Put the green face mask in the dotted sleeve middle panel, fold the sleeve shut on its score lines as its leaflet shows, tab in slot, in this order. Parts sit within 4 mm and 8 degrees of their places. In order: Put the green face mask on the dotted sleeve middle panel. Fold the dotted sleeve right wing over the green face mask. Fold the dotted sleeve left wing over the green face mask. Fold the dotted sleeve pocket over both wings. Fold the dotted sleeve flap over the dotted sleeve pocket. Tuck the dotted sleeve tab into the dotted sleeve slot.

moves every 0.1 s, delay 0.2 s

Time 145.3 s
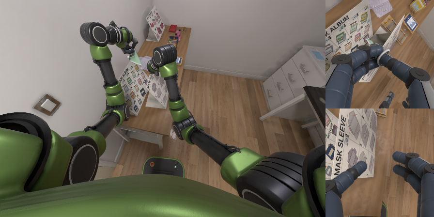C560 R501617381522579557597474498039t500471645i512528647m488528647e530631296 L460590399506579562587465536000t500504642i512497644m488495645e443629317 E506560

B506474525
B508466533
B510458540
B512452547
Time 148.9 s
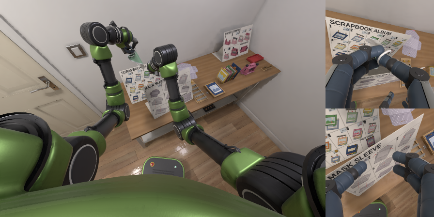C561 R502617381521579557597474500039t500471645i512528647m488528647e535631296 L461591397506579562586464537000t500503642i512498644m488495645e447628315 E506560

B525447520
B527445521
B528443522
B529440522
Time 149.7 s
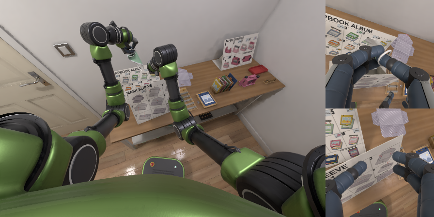C560 R502618382522579557597474500039t500471645i512528647m488528647e533631297 L460591398506579561586465537000t500503642i512498644m488495645e446629316 E506560

B532433525
B533433526
B533432526
B533432526
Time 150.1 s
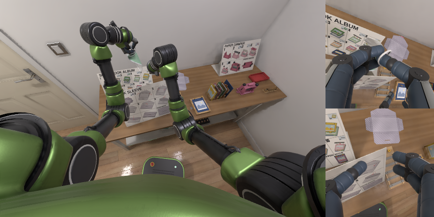C560 R500617381521579557597474500039t500471645i512528647m488528647e531631296 L458591398506579562586465537000t500503642i512498644m488495645e444628316 E506560

B533432525
B533433525
B532433525
B532434525
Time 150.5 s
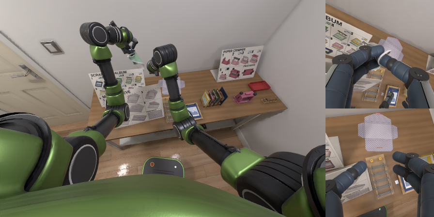C560 R501614385521579557597474500039t500471645i512528647m488528647e532628300 L459587401506579561586465537000t500503642i512498644m488495645e445625319 E506560

B531435525
Lm500514493 B531437524
B530439523
B529441522
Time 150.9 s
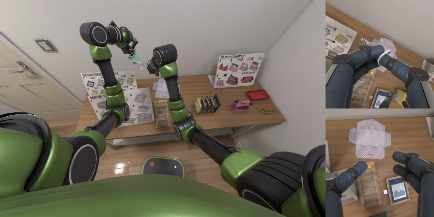C560 R500617385521579557597474500039t500471645i512528647m488528647e531631300 L458591401505579562586465538000t500503642i512498644m488495645e444629319 E506560

B527443521
L500499498 B526445521
B525447520
B524450519
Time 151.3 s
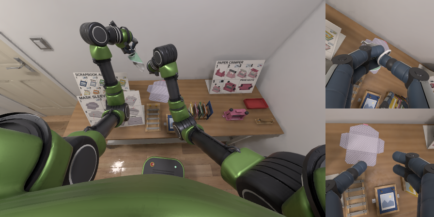C561 R502617381522579557597474499039t500471645i512528647m488528647e533631296 L460590398506579561586465537000t500503642i512498644m488495645e445628315 E506560

B522454517
B521457516
B519460515
B517464514
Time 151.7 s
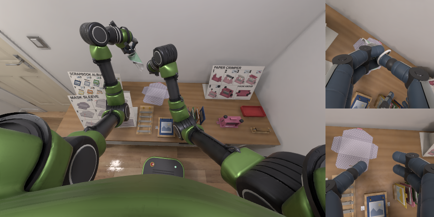C560 R499617385522579557597474499039t500471645i512528647m488528647e529631299 L458591401506579561586465537000t500503642i512498644m488495645e442629319 E506560

B515467512
B514471511
B512475510
B510479508
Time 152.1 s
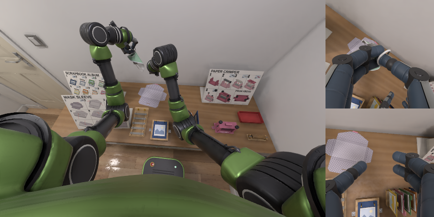C560 R500616383521579557597474500039t500471645i512528647m488528647e532630298 L458590400505579561586465538000t500503642i512498644m488495645e444627317 E506560

B507483506
B505488504
B504492503
hold
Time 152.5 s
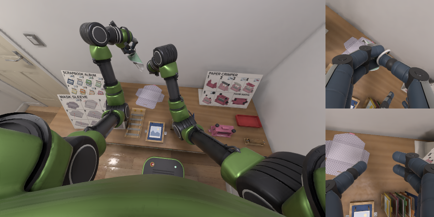C560 R498617382522579557597474499039t500471645i512528647m488528647e528631296 L457591399506579561586465536000t500503642i512498644m488495645e441629317 E506560

hold
hold
hold
hold
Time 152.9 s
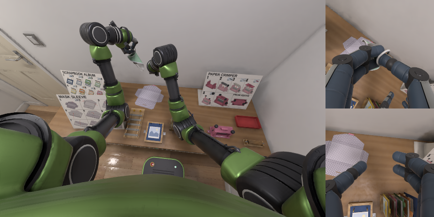C561 R498616381522579557597474498039t500471645i512528647m488528647e528629296 L457589399507579561586465536000t500503642i512498644m488495645e441627316 E506560

hold
hold
hold
hold
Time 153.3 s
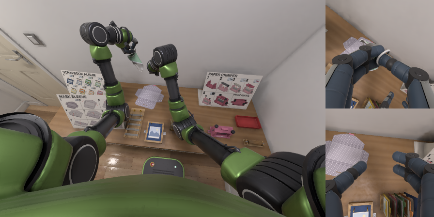C560 R499615382522579557597474498039t500471645i512528647m488528647e529629296 L458589399507579561586465536000t500503642i512498644m488495645e442627317 E506560

hold
hold
R494519499501503502500t500498500i500502500m500502500
R488539500502505504500t500490500i500510500m500510500
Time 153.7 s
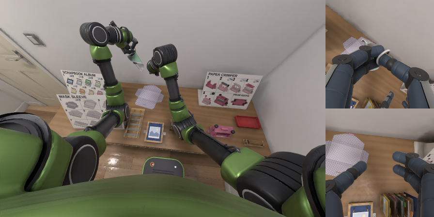C560 R499616381522579557597474498039t500471645i512528647m488528647e529629296 L458589399507579561586465536000t500503642i512498644m488495645e442627316 E506560

R482556500502507505500t500481500i500519500m500518500
R480561501503508505500t500477500i500523500m500523500
R479563501503509505500
R479564500503509505500
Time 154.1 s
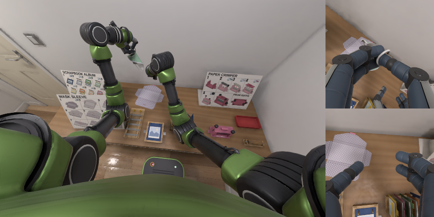C560 R495625382522579557597477494056t500463645i512536647m488536647e530633291 L458589399507579561586465536000t500503642i512498644m488495645e442627316 E506560

R480564500503509506500
R480563500503508506500
R480563501503508506500
R479563501503508506500
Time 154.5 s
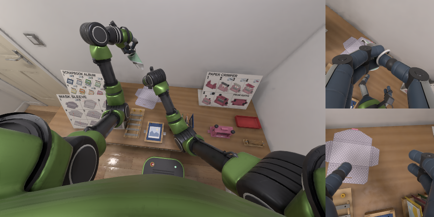C560 R488646383524579556597483483089t500446645i512552647m488553647e531639282 L458589399507579561586465536000t500503642i512498644m488495645e442627317 E506560

R479562501503508505500
R479560502503507505500
R479558503502505504500
R480555505501504504500
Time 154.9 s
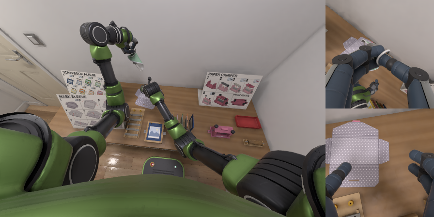C560 R482666384525579556596489473090t500446645i512553647m488553647e531642278 L458589399507579561586465536000t500503642i512498644m488495645e442627317 E506560

R480552507
R480550508499501502500
R481548508499500502500
R482545508499500502500
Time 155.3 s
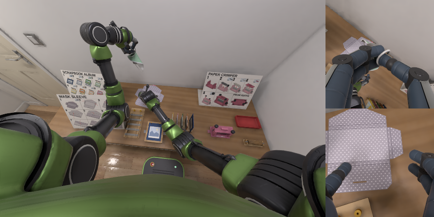C560 R475685385525579555594493468090t500446645i512553647m488553647e528641278 L458589399507579561586465536000t500503642i512498644m488495645e442627317 E506560

R487538506
R492530503
R497523501
R499519499
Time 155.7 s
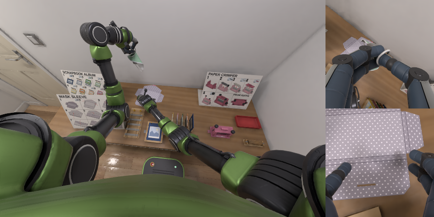C560 R469700388524580554594494467090t500446645i512553647m488553647e522635284 L458589399507579561586465536000t500503642i512498644m488495645e442627316 E506560

R500512499
hold
hold
hold
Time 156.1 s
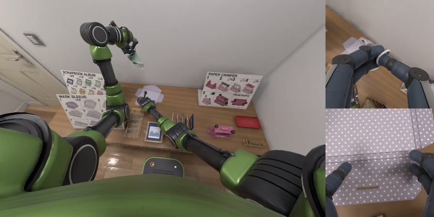C560 R468708389524581554594494467090t500446645i512553647m488553647e520632287 L458589399507579561586465536000t500503642i512498644m488495645e442627316 E506560

hold
R500500499499500500500
R500502499
R499503499
R500503499
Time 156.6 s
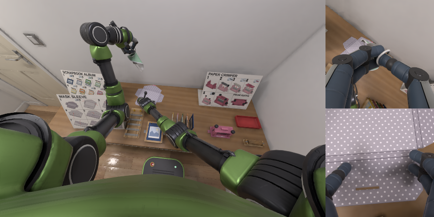C560 R468708389524581554594494468090t500446645i512553647m488553647e520631288 L458589399507579561586465536000t500503642i512498644m488495644e442627316 E506560

R500502498
R501502498
Rm500499500
hold
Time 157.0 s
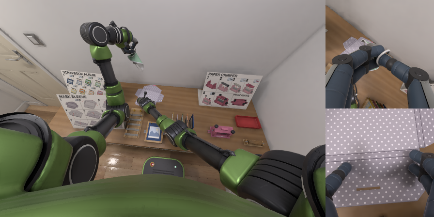C560 R467709389524581554594494468090t500446645i512553647m488554647e519630289 L458589399507579561586465536000t500503642i512498644m488495645e442627317 E506560

hold
R507502497m500498500
R516502496498498501500
R525502495497497501500
R531502494496496502500t500500501
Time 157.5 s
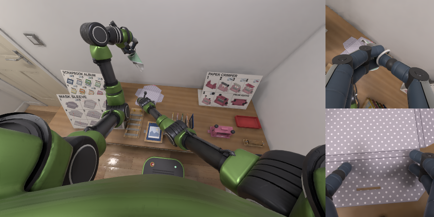C560 R464713387524581554594494468090t500446645i512553647m488554646e515634286 L454593396507579561586465536000t500503642i512498644m488495644e438631314 E506560

R534502494495496502500
R534503493495496502500t500501501
R534503494495496501500m500502500
R534503493495496501500t500503500m500503500
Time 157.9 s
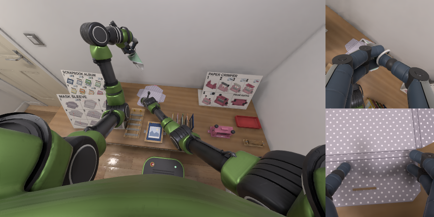C560 R472713385521583552596494471090t500444646i512553647m488551646e523640282 L455593396507579561586465536000t500503642i512498644m488495644e439631314 E506560

R534503493495496501500
R534503493495496501500m500503501
R534504493495496501500t500503500m500503501
R533504491495495502500t500503500m500503501
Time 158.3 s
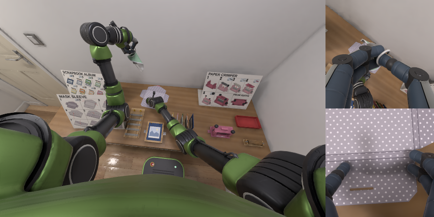C560 R481713384517586548597495476090t500444646i512553647m488552646e530645278 L454593396507579561586465536000t500503642i512498644m488495645e439631314 E506560

R532504489494495502500
R531503486493495502500t500502500m500504500
R529503484493496502500t500499500m500505500
R527502482492496502500t500501500m500500499
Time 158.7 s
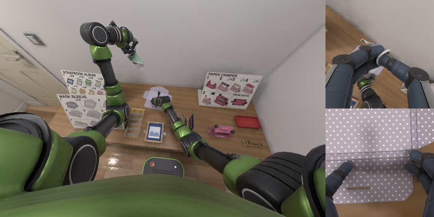C560 R491713382513589544598495481087t500447646i512553647m488551647e536648276 L454593396507579561586465536000t500503642i512498644m488495645e439631314 E506560

R525501480492495501500
R523501479492495501500
R521500478492495501500t500502501m500499500
R519500477491495501500
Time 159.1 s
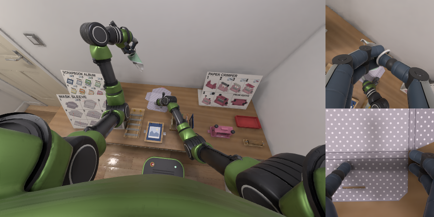C560 R502709379509592538599496486091t500445645i512553647m488553647e544646275 L458589399507579561586465536000t500503642i512498644m488495644e442627317 E506560

R518499477491495501500
R518498476491495501500
R515498480493496501500
R510498487
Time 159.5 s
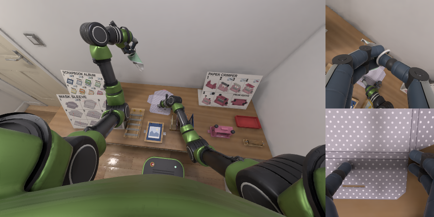C560 R508709372505595530600497492090t500446646i512553647m488553646e547648271 L458589399507579561586465536000t500503642i512498644m488495645e442627317 E506560

Rt500499500
R502499498499500500500
R501499499
hold
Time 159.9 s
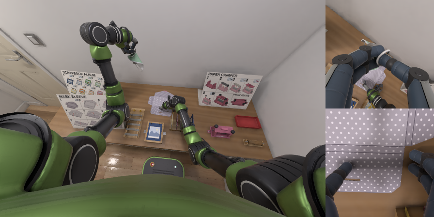C560 R512709367503597524600498496089t500447646i512553647m488553647e549649269 L458589399507579561586465536000t500503642i512498644m488495645e442627317 E506560

R499499499500501500500
R491498502500504500500
R482497504500508500500
R477498506500510500500
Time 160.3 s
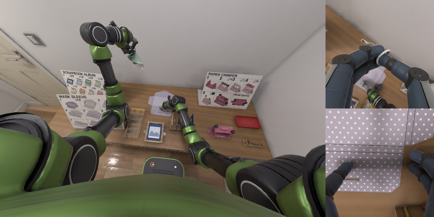C560 R512709367503597524600498495089t500446646i512553647m488553647e549649269 L458589399507579561586465536000t500503642i512498644m488495644e442627317 E506560

R478501505500510500500
R485503504
R492504502
hold
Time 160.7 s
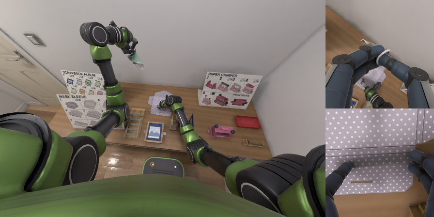C560 R506709369506597523599497486089t500446646i512553647m488553647e546648271 L458589399507579561586465536000t500503642i512498644m488495645e442627317 E506560

hold
Rt500500499
hold
Rt500499499
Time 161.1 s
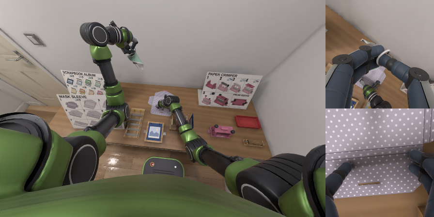C560 R500713367506597523598498483089t500446646i512553647m488553646e542651270 L454593396507579561586465536000t500503642i512498644m488495645e438631314 E506560

hold
R501502498t500499500
R501503498
R505503497500498500500m500498501
R513503495500495500500
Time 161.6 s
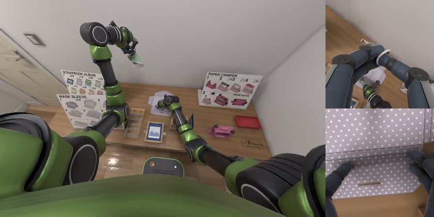C560 R500713367507597523598497483090t500446645i512553647m488554646e542651270 L454593396507579561586465536000t500503642i512498644m488495645e438631314 E506560

R521503492500492501500
R526503491500490501500
R524503492500491501500t500501501m500503501
R517503494m500505500
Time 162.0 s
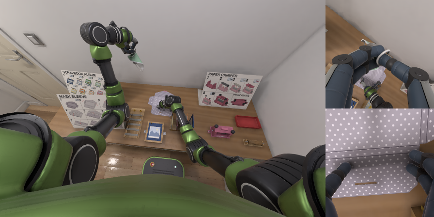C560 R504713366506597523599497488089t500445645i512553647m488549647e543652269 L454593396507579561586465536000t500503642i512498644m488495645e439631314 E506560

Rm500507500
Rm500508500
Rm500507500
Rt500501500m500501500
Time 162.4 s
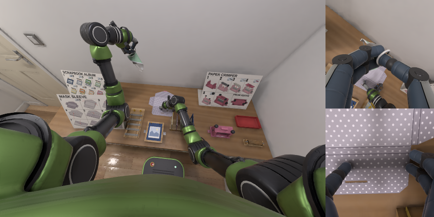C560 R508713365504597524600497494090t500445646i512553647m488551647e545653267 L454593396507579561586465536000t500503642i512498644m488495644e438631314 E506560

Rt500504500i500496500m500497500 L503501498500501500500
R502499498t500511500i500488500m500489500 L514511497500506502500
R503495499t500512500i500488500 L527523496500511505500
R503491500t500512500i500488500m500489500 L537533495500515507500
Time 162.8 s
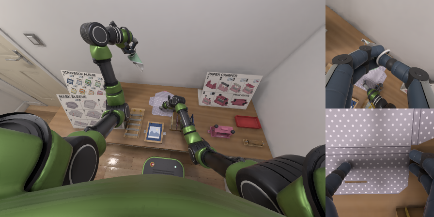C560 R509713365503597524600498494089t500445646i512551647m488553647e545653267 L455593396507579561587465535000t500503642i512498644m488495645e438631314 E506560

R503488501t500512500i500488500m500504500 L541537494500517507500
R504485502t500512500i500488500 L542538494499518507500
R506483503t500512500i500489500 L542538494499519507500
R510480504t500505500i500495500 L541538494499518507500
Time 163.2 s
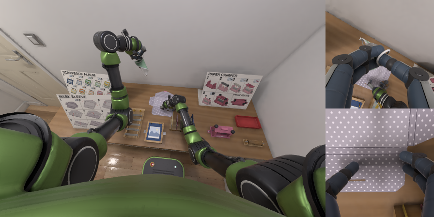C560 R513707368504597524600498494063t500461646i512536647m488546647e549649269 L469600397511579560593471521000t500503642i512498644m488495645e446631312 E506560

R514479506t500505500i500496500 L540538494500517507500
R518478507t500505499i500496499m500496500 L540537494500516506500
R520478508t500515496i500489498m500487500 L540536495500515506500
R522478508501500500500t500502500i500499500m500494500 L538535495500514506500
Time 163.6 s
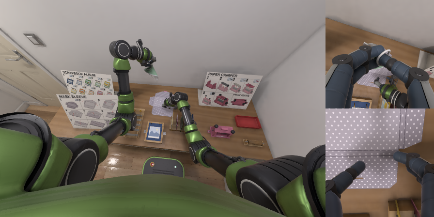C560 R516701370504597524600498495053t500469646i512528647m488551647e550649270 L482612396516581556598479502000t500503642i512498644m488495645e451635308 E506560

R523478507502500501500m500489500 L537536495499514506500
R526480506503499502500m500488500 L536535495499513505500
R529482505504499504500 L536535495499512505500
R532484503505499505500t500499500 L536534495500511504500
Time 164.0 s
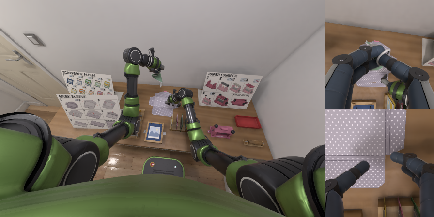C560 R523694372503597525600498495042t500474645i512525646m488540647e551648272 L495624395519582553598486486000t500503642i512498644m488495645e455637304 E506560

R535486502506499507500t500509498i500494499m500496499 L535534495500511504500
R537488501507498507500t500499500i500501500m500495500 L534534495500511504500
R537489500508498508500t500498500i500501500m500496500 L534534495500510504500
R537489500508498508500 L535534495500510504500
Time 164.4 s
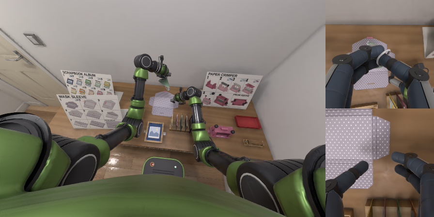C560 R533689374497595530600505496034t500476645i512524646m488530647e555649271 L506636393522584550596491474000t500503642i512498644m488495645e459639301 E506560

R537489500508499508500 L534534495500510504500
R537489500508499508500 L534534495500511504500
R537490500508499508500 L534533495500510504500
R537489500508498508500 L534533495500510504500
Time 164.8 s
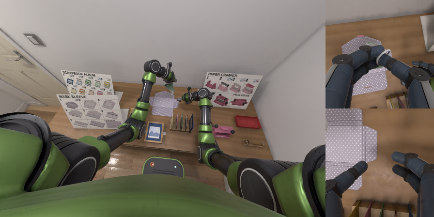C560 R545685374487591539599514499037t500472645i512526646m488527647e559650268 L517647392523585547593495463000t500503642i512498644m488495645e463639299 E506560

R535490500508498507500 L532532495499510504500
R525492500506499505500 L523523496500507503500
L512512497500504502500
hold
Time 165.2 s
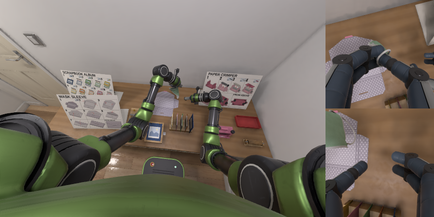C560 R556682375479586546597523503037t500472645i512526646m488527647e563650266 L528658391524586544588499453000t500503642i512498644m488495645e467638299 E506560

L500500499
hold
hold
hold
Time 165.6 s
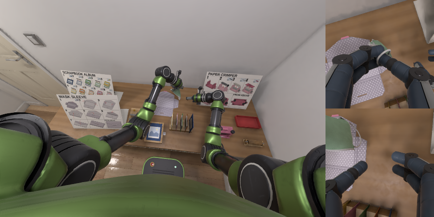C560 R558681375477585548597524503037t500472645i512526646m488527647e564650266 L530660391524587544587500451000t500503642i512498644m488495645e468638299 E506560

hold
R499500499 L498499499
hold
hold
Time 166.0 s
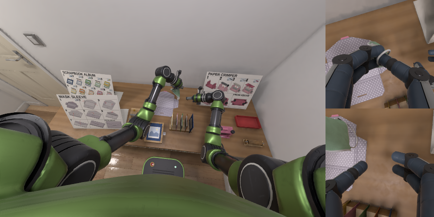C560 R558681375477585548597524503037t500472645i512526646m488527647e564650266 L530660391524587544587500451000t500503642i512498644m488495645e468638299 E506560

hold
hold
hold
hold
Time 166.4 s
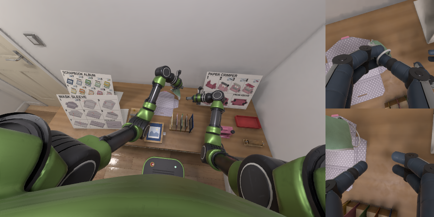C560 R558682375477585548597524503037t500472645i512526646m488527647e564650266 L530660391524587544587500451000t500503642i512498644m488495645e468638299 E506560

hold
R499499500
L499501499
R498499500 L499509494
R497500499 L498519487
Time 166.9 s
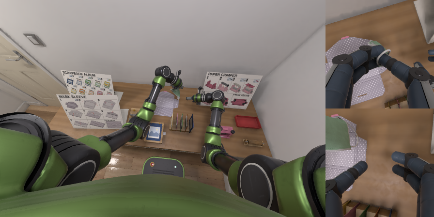C560 R558682375477585548597524503037t500472645i512526646m488527647e564650266 L530660391524587544587500451000t500503642i512498644m488495645e468638299 E506560

R496500499499499501500 L498526482
R496500499 L497529481
R496500500 L493531485
R496500500499500501500 L489530490
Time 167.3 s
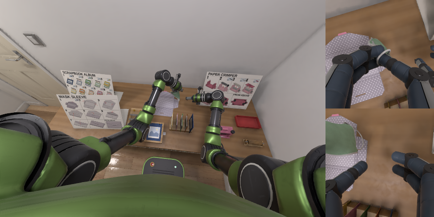C560 R557682375477585547597525503037t500472645i512526646m488527647e564650266 L530666387524587544587500451000t500503642i512498644m488495645e467640296 E506560

R496500500 L485528497
R496500499500500502500 L482526502
R496501499500499502500 L481525505
R496501499 L480524506
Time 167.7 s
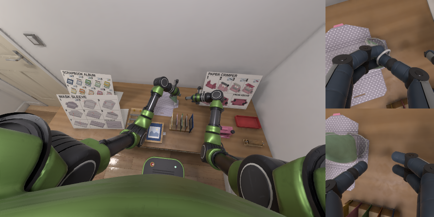C560 R553686373476585546597526503037t500472645i512526646m488527647e560653264 L523680382524587544587500451000t500503642i512498644m488495645e460647288 E506560

R496500500499499501500 L480524506
R495500500 L480524507
R496500500499500501500 L479524507
R496500499 L480524507
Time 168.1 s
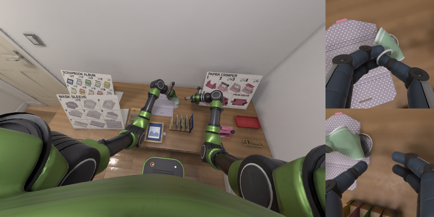C560 R555683376474585546596527504037t500472645i512526646m488527647e564650267 L520684387524587544587500451000t500503642i512498644m488495645e462644290 E506560

R496500499499500501500 L480523507
R496500499499499501500 L480523506
R496500500 L480521506
R496500500500499502500 L480520506
